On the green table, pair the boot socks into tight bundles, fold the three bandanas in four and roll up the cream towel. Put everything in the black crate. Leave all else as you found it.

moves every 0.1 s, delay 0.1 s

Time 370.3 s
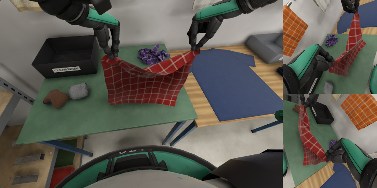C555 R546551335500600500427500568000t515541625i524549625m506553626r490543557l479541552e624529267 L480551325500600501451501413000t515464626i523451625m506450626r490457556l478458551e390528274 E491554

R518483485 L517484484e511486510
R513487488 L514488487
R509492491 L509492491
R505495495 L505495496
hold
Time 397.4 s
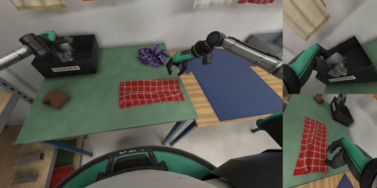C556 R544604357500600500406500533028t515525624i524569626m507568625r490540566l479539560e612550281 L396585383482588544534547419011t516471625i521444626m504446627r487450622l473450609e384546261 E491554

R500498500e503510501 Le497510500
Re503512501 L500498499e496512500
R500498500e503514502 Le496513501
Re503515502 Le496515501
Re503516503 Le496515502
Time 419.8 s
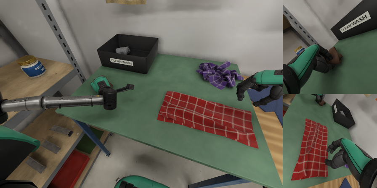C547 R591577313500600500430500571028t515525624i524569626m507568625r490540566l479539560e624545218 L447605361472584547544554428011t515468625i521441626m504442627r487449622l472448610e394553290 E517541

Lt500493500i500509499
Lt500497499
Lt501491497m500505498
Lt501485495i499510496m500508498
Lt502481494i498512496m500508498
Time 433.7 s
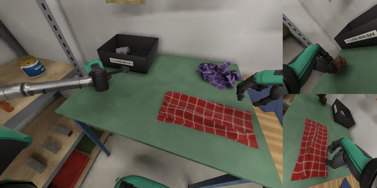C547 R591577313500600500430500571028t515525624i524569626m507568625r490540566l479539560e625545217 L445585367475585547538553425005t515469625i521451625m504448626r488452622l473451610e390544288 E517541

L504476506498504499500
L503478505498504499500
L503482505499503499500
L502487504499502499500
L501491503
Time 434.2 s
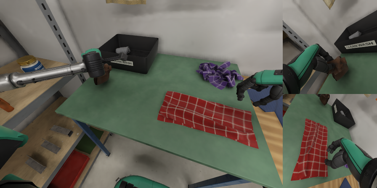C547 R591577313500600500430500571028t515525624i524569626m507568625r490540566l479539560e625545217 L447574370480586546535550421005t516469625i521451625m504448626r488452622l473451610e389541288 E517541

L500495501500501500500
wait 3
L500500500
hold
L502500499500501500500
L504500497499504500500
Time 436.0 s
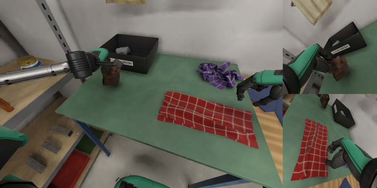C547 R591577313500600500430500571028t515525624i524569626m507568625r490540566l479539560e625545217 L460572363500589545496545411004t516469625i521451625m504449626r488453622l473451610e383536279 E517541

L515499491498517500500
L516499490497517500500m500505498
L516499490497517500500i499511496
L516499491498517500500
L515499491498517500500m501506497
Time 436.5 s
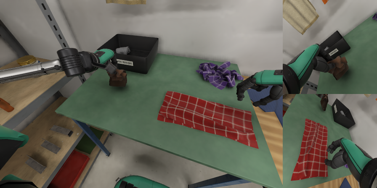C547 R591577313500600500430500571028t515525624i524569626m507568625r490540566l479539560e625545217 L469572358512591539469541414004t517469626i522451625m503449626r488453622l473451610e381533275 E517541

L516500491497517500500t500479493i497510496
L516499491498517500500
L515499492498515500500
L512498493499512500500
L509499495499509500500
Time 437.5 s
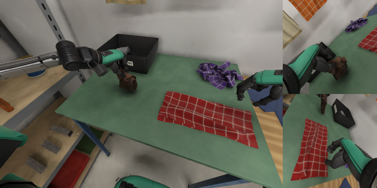C547 R591577313500600500430500571028t515525624i524569626m507568625r490540566l479539560e625545217 L480572352524593528439537430004t517469626i522450625m504450626r488453622l473451610e381533276 E517541

hold
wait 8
L498500501499503501500
L496499503498507502500
L495498505498510502500
L494497505498513503500
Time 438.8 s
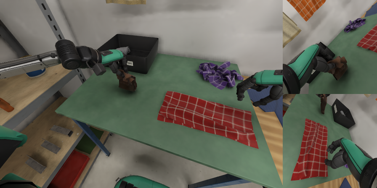C547 R591577313500600500430500571028t515525624i524569626m507568625r490540566l479539560e625545217 L479572352524594526436535432004t517469626i522450625m504450626r488453622l473451610e381533276 E517541

L493498506497515503500
L492497506497516504500
L493498506497517504500
L494497505497517504500
L494499505497517505500e508502514
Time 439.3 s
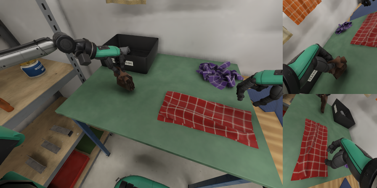C547 R591577313500600500430500571028t515525624i524569626m507568625r490540566l479539560e625545217 L476571355524596515419528449003t517469626i522450625m504450626r488453622l473451610e382534279 E517541

L494499505498517505500e509501515
L495499504499517505500
L496499503499517505500
L497498503499517505500
L497499503499517505500
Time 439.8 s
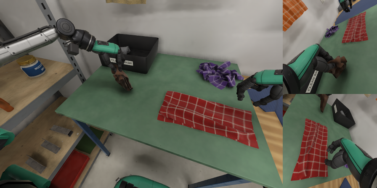C547 R591577313500600500430500571028t515525624i524569626m507568625r490540566l479539560e625545217 L473571356519598506405520474003t517469626i522450625m504450625r488453622l473451610e387535286 E517541

L497500502499517505500
L497501502499517505500
L498501501500517506500
L498502501500517506500
L498502501501516506500
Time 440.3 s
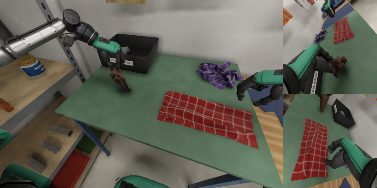C547 R591577313500600500430500571028t515525624i524569626m507568625r490540566l479539560e625545217 L471571357511599500401511503003t518469626i522450625m504450625r488453622l473451610e394537294 E517541

L499503501501516506500
L500504500501516506500
L503507498501516506500
L510512494502515506500
L519517490502513505500e513501509
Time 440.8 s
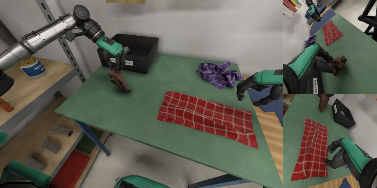C547 R591577313500600500430500571028t515525624i524569626m507568625r490540566l479539560e625545217 L470573357501600500405501531003t518469626i522450625m504451625r488453622l473451610e402538301 E517541

L525520487502509505500
L526521487502506504500
L524523487502503504500
L523524488502501504500
L523524488503500505500
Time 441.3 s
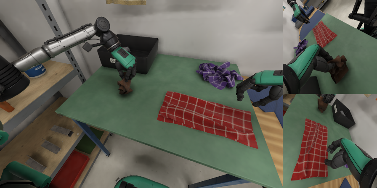C547 R591578313500600500430500571028t515525624i524569626m507568625r490540566l479539560e624545218 L481584352493600503411492545003t518469626i522450625m504451625r488453622l473451610e408541305 E517541

L523525488503500505500
L523524488503500505500
L523523488503500506500
L521521489503500506500e514503507
L519518490503500505500
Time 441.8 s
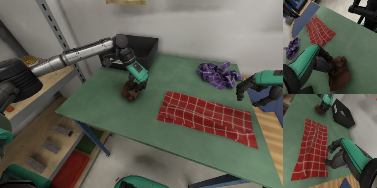C547 R591577313500600500430500571028t515525624i524569626m507568625r490540566l479539560e625545217 L493596346483598508413481545003t518469626i522450625m504451625r488453622l473451610e414544308 E517541

L514514492503500503500
L510509494502500502500
L505505497
hold
hold
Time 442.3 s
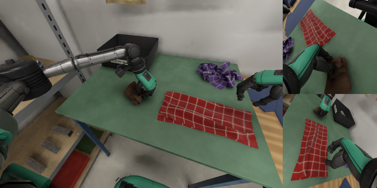C547 R591577313500600500430500571028t515525624i524569626m507568625r490540566l479539560e625545217 L499602343477597512414474544003t518469626i522450625m504451625r488453622l473451610e418545310 E517541

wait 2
L501499500t499482495i499508497m500501499r499498500l499498500
L502498499t498494497i500493501m500491500r500492500l497488501
L503498498t497507499i500482501m500481501r498474502l498480501
L503498498t497512499i499478501m500478501r499475500l501475500
L503498499t498515500i499479498m500483500r501482499l502483499
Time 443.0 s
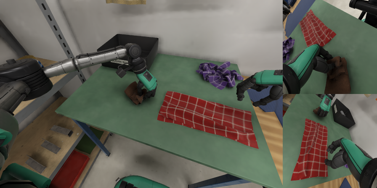C547 R591577313500600500430500571028t515525624i524569626m507568625r490540566l479539560e625545217 L500602342477597512414474544016t516470624i522440627m504437626r486436623l470436611e419545310 E517541

L503498499t499509500i499489498m500492499l501492499
L503498498t500503500l501497499
L503498498i500501500
L502497499
L502497499
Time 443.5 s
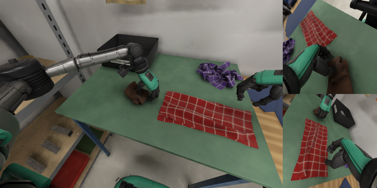C547 R591577313500600500430500571028t515525624i524569626m507568625r490540566l479539560e625545217 L501601342477597512414474544041t515481624i521425625m504426625r488425622l473423609e420545310 E517541

L503498498
L503498498
hold
hold
L500500499
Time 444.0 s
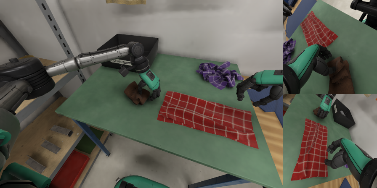C547 R591577313500600500430500571028t515525624i524569626m507568625r490540566l479539560e625545217 L503600341477597512414475544040t515481625i521426626m504426625r488425622l473423609e420545311 E517541

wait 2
L501494500
L502488499
L502479499
L500475500
L495471503500498499500
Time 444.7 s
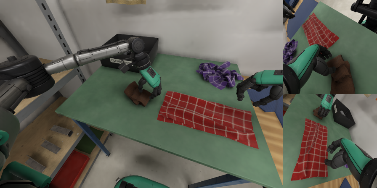C547 R591577313500600500430500571028t515525624i524569626m507568625r490540566l479539560e624545217 L503595341477597512414475544040t515481625i521426626m504426625r488425622l473423609e420544311 E517541

L489472505499496498500e490487498
L482475508499493497500
L478478510498492496500
L474482511498491496500
L472485512498491495500
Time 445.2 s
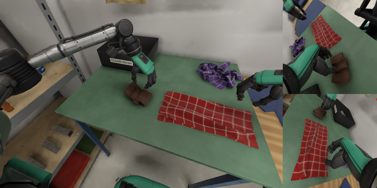C547 R591577313500600500430500571028t515525624i524569626m507568625r490540566l479539560e625545217 L496582344481598508409480536040t515481625i521426626m504426625r488425622l473423609e415539309 E517541

L471489513498490495500
L471492514498490495500
L473494512498491496500
L476496510499492496500
L482497508499494497500
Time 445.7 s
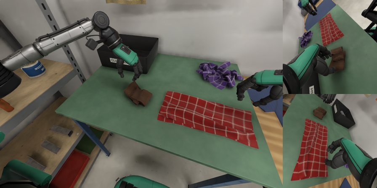C547 R591577313500600500430500571028t515525624i524569626m507568625r490540566l479539560e625545217 L482577350489599502403488521040t515481625i521426626m504426625r488425622l473423609e404538303 E517541

L487499506499496498500
L494499503
L498500501500499500500
hold
hold
hold
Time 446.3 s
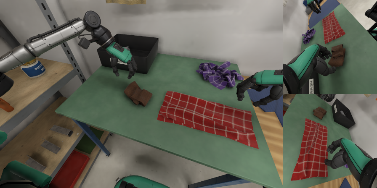C547 R591577313500600500430500571028t515525624i524569626m507568625r490540566l479539560e624545217 L478577352491600501402491516040t515481625i521426626m504426625r488425622l473423609e401538300 E517541

L500501502499502498500t500499500i500501500m500501500r500501500l500501500
L500502504499505495500
L500505506498507492500t500499500
L499507508497509490500
L499510509496511489500
L500512510496512488500e512508508
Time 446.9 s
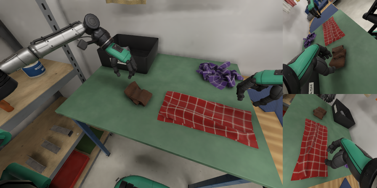C547 R591577313500600500430500571028t515525624i524569626m507568625r490540566l479539560e625545217 L478579354501600499403501524038t515480625i521427626m504426625r488426622l473424609e402540301 E517541

L501515510495512488500
L501517510495512488500
L501521510496511488500
L501525509496510489500
L501528507497508492500
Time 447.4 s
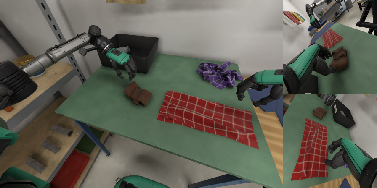C547 R591577313500600500430500571028t515525624i524569626m507568625r490540566l479539560e625545217 L479586359521597489413524543038t515480625i521427626m504426625r488426622l473424609e410546306 E517541

L502530504498505495500
L502528502
L502524500500501499500
L501518499
L501512499
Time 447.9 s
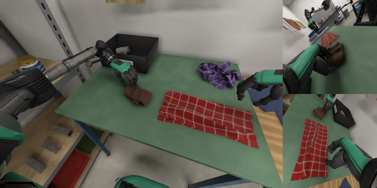C547 R591577313500600500430500571028t515525624i524569626m507568625r490540566l479539560e625544217 L480600361528594483419533549038t515480625i521427626m504426625r488426622l473424609e419552308 E517541

L501506500
hold
hold
hold
L500500499t500495500i500506500m500505500r500505500l500505500
L500501499499500499500
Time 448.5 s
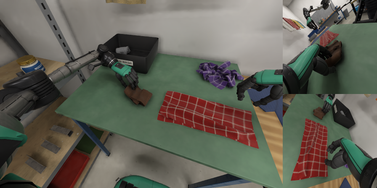C547 R591577313500600500430500571028t515525624i524569626m507568625r490540566l479539560e625545217 L480604361528594483419533549038t515480625i521427626m504426625r488426622l473424609e420554308 E517541

L501501498499500498500t500495500i500506500m500505500r500505500l500505500
L501501499498500497500t500495500i500506500m500505500r500505500l500505500
L501500499498500497500t500495500i500506500m500505500r500505500l500505500
L501500499498500496500t500495500i500507500m500505500r500505500l500505500
L501501499497500494500t500495500i500507500m500505500r500505500l500505500
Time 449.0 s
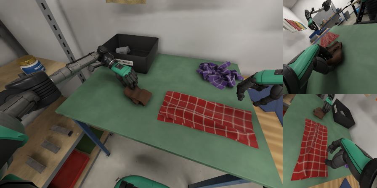C547 R591577313500600500430500571028t515525624i524569626m507568625r490540566l479539560e625545217 L481604360532593481420537548023t515473625i521435626m504434625r488434622l473432609e421555308 E517541

L501502499495500492500t500495500i500508499m500505500r500505500l500505500
L501502499494500491500t500494500i500509499m500505500r500505500l500505500
L501502499494500491500t500493499i500508499m500506500r500505500l500505500
Lt500492499i500508499m500506500r500506500l500505500
L502502499t501496499i500504499m500506499r500506500l500505500
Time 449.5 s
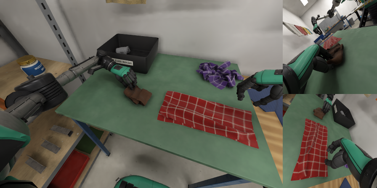C547 R591577313500600500430500571028t515525624i524569626m507568625r490540566l479539560e625545217 L482604359544586474426551544013t514469625i521442627m504441626r488441622l472440609e425557309 E517541

L501502499500500500500m500507499r500506500l500505500
Lm500507499r500506499l500505500
L500502500m500507499r500506499l500505500
Lt500496499m501508498r500505499l500505500
Lt500490498i499508498m501504498
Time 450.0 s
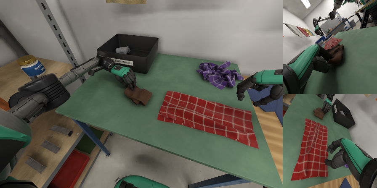C547 R591577313500600500430500571028t515525624i524569626m507568625r490540566l479539560e625545217 L482604359545585473427553544010t515470625i521443627m503446627r488450622l472447609e426558309 E517541

Lt501483495i499511496m501506496r500502500
Lt502477493i499514495m501507496
hold
hold
L501496499501500501500e495495500
L503490498501500502500i499514495m500508496e489493497
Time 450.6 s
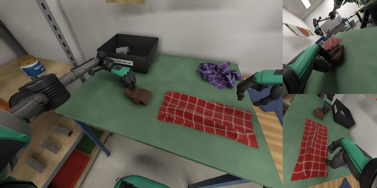C547 R591577313500600500430500571028t515525624i524569626m507568625r490540566l479539560e624545218 L482604359545585473427553544007t516467625i521444627m504447627r487452622l472451609e426558309 E517541

L506481496502498504500e480491496
L508476495502497505500t501480493
L509469495503496505500
L509467495503494506500
L509466495503491506500
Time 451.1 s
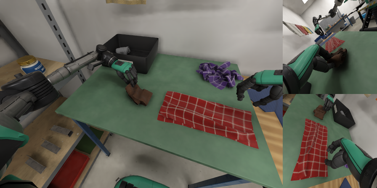C547 R591577313500600500430500571028t515525624i524569626m507568625r490540566l479539560e625545217 L485595358540589477423546543006t516467625i522445627m503447627r487452622l472451609e418554307 E517541

L509467495503488507500
L508470496503486507500m501509496
L508473497502484507500t502479493e479483491
L507476498502483506500
L506478498502483506500
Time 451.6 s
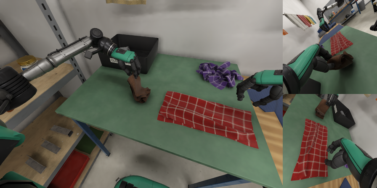C547 R591577313500600500430500571028t515525624i524569626m507568625r490540566l479539560e625545217 L489580356532594490410534527006t515467625i522445627m504447627r487452622l472451609e407547303 E517541

L505480499501483506500
L505481500501483505500
L504483501500482505500
L503483502500482504500
L503483502500482504500
